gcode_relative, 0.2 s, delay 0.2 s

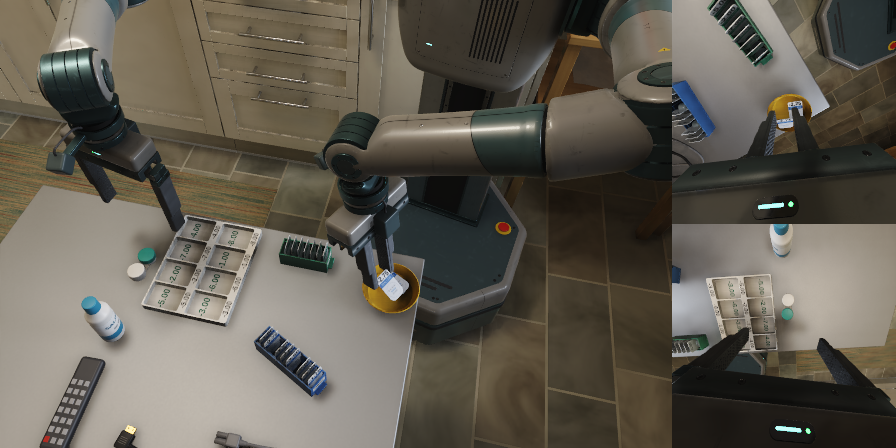R 647 -372 116, 0 0 -100, 0 -100 0, 128. L 563 15 56, 6 20 -98, -96 27 0, 29. Camera 983 144 797, -52 -25 -81, -43 90 -1

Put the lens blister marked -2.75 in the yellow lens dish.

T2 G91 G1 X0.8 Y-1.0 Z0.0 A0.0 B0.0 C0.0 S24.4
